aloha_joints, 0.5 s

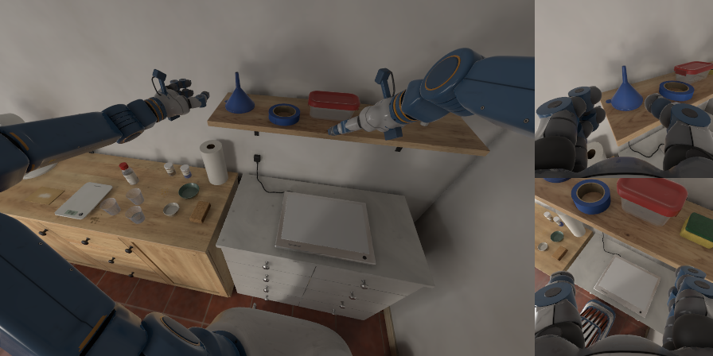R joints -65 11 -61 101 11 36 59, 532 -130 596, 62 30 -72, 43 -90 0, 115, tips 0 -72 116, 16 70 118, -15 70 118. L joints 70 28 59 96 81 30 -43, 613 343 602, 91 -42 -2, -42 -91 -3, 49, tips 0 37 116, 15 -35 117, -15 -35 117. Torso joints 387. Camera 58 15 872, 68 13 -72, 19 -98 0
[1.224, 0.486, 1.029, 1.670, 1.409, 0.515, -0.755, 0.43, 0.000, 0.037, 0.116, 0.015, -0.035, 0.117, -0.015, -0.035, 0.117, -1.138, 0.194, -1.060, 1.756, 0.188, 0.623, 1.027, 1.00, 0.000, -0.072, 0.116, 0.016, 0.070, 0.118, -0.015, 0.070, 0.118, 0.387]

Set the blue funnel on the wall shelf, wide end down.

[1.250, 0.465, 1.031, 1.683, 1.407, 0.544, -0.743, 0.43, 0.000, 0.037, 0.116, 0.015, -0.035, 0.117, -0.015, -0.035, 0.117, -1.140, 0.192, -1.061, 1.757, 0.185, 0.621, 1.029, 1.00, 0.000, -0.072, 0.115, 0.016, 0.070, 0.118, -0.015, 0.070, 0.118, 0.387]
